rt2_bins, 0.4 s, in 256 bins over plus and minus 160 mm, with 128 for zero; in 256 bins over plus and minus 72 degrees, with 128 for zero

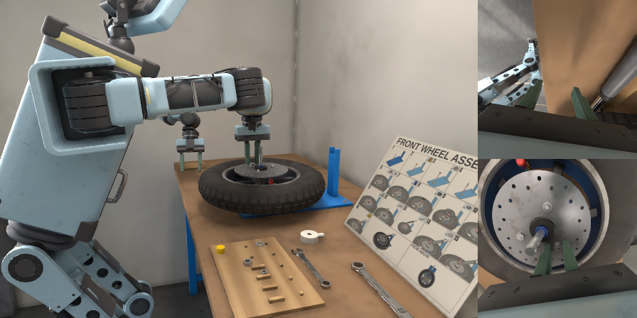R 496 97 154, 0 0 -100, -100 5 0, 20. L 317 359 70, -9 -40 -91, 98 -19 -1, 57. Base. Camera 158 -994 449, 25 94 -25, 97 -26 -2

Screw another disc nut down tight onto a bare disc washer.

0 128 128 126 128 128 175 209 128 128 128 128 128 128 123 128 128 128
